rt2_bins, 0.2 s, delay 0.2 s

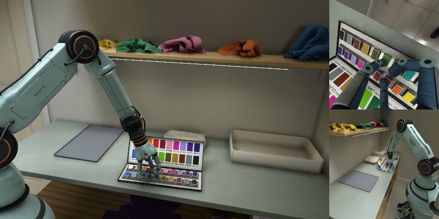R 337 -381 852, -3 -41 -91, 7 91 -41, 10, tips 0 -1 147, 16 9 108, -17 9 109. Base. Camera -494 -592 1476, 91 20 -36, 22 -98 2

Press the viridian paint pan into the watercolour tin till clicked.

0 127 141 118 128 128 128 237 128 127 128 128 128 128 128 128 128 128 128 128
